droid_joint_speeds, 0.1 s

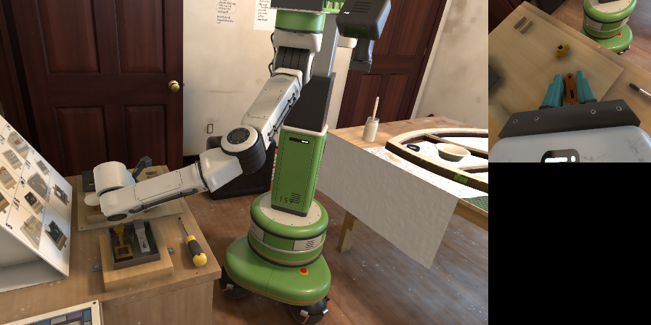R joints -2 65 101 59 -114 -92 -58, 643 -317 20, -72 -4 -70, -6 100 0, 28. Torso joints 458. Base. Camera 1368 221 592, -85 -29 -43, -36 93 8

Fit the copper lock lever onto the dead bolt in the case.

[0.00, 0.00, 0.00, 0.00, 0.00, 0.00, 0.00, 1.00, 0.000, 0.000, 0.000, 0.00]
